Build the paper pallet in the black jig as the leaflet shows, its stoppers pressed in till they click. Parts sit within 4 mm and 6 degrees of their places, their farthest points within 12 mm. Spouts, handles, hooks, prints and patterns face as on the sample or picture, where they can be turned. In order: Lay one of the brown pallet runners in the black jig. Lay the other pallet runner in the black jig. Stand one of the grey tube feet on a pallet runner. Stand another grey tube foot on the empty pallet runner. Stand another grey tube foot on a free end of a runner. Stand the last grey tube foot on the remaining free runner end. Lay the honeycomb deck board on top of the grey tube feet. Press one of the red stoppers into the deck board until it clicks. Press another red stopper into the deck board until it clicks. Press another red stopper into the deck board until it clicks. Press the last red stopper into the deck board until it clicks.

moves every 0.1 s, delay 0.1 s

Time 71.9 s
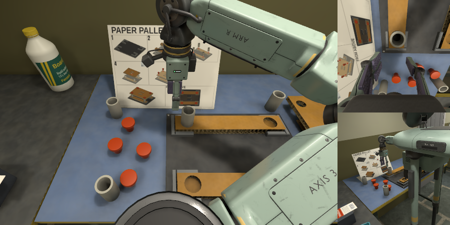C549 R499586343500600500500500400061e569542292 E500549

R447498513
R448501513501500500500e465502541
R447504513e462507542
R447507513e460504537
R450509512
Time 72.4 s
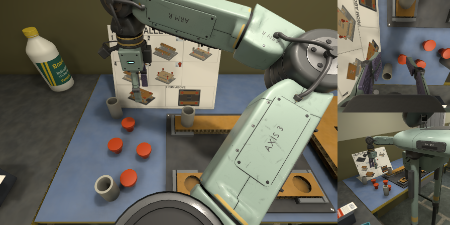C549 R471586349500600500500500400061e549540312 E500549

R451512512
R460515510
R469516508
R481515505
R492514502
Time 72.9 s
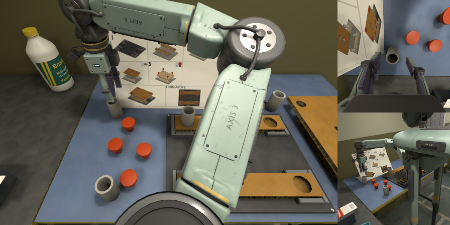C549 R450593355500600500500500400061e533542323 E500549

hold
R500503500500500500500
hold
hold
R501507500
